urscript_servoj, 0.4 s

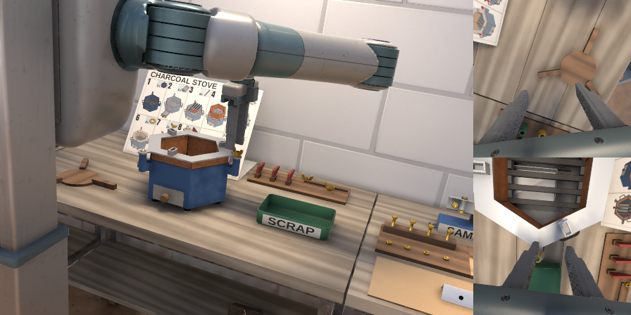R joints 84 46 -91 123 -96 88 -9, 499 -202 177, -1 0 -100, 100 -7 -1, 46. L joints 104 54 -116 132 -93 74 16, 454 260 187, 0 0 -100, -87 -50 0, 82. Torso joints 752. Base. Camera -647 -620 589, 88 31 -35, 37 -92 11
servoj([1.4661, 0.7959, -1.5874, 2.1431, -1.6785, 1.5388, -0.1499]) # right
rq_move(163) # right
servoj([1.8203, 0.9354, -2.0176, 2.2998, -1.6283, 1.2894, 0.2875]) # left
rq_move(93) # left
set_torso([0.752])
set_base([0.000, 0.000, 0.0000])

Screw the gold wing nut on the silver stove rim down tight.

servoj([1.4689, 0.8482, -1.5839, 2.0951, -1.6819, 1.5273, -0.3713]) # right
rq_move(164) # right
set_base([0.000, 0.000, 0.0002])
